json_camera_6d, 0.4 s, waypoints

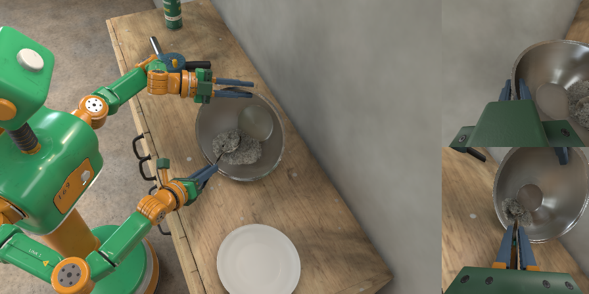R -27 59 981, 55 -36 75, 80 -3 -60, 12. L 70 -147 933, 98 5 18, -11 94 33, 16. Camera 878, 0 -60 -80
{"right": {"position": [-0.027, 0.059, 0.981], "rotation": [-0.238, -0.933, -0.270, 0.799, -0.030, -0.601], "gripper": 0.012}, "left": {"position": [0.070, -0.147, 0.933], "rotation": [0.147, 0.346, -0.927, -0.108, 0.937, 0.332], "gripper": 0.016}}

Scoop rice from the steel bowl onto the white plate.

{"right": {"position": [-0.059, 0.044, 0.980], "rotation": [-0.021, -0.889, -0.458, 0.871, 0.208, -0.445], "gripper": 0.008}, "left": {"position": [0.069, -0.148, 0.931], "rotation": [0.145, 0.336, -0.931, -0.103, 0.941, 0.323], "gripper": 0.000}}
